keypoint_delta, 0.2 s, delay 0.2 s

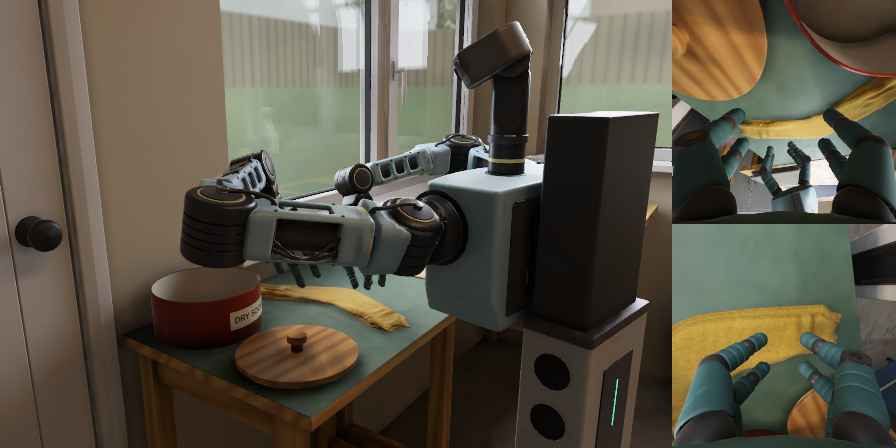R 66 399 1114, 13 96 -23, 47 -27 -84, 33, tips 19 -25 131, 19 24 131, -19 25 132, -19 -24 131. L -82 345 1037, 33 93 18, -49 1 87, 81, tips 19 48 131, 19 -48 131, -19 -48 131, -19 48 131. Base. Camera 466, 0 24 97, 100 1 0

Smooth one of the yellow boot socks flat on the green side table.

R533489443460492570467524559t500500500i500500500m500500500r500500500 L500500500498500504502500496t500500500i500500500m500500500r500500500
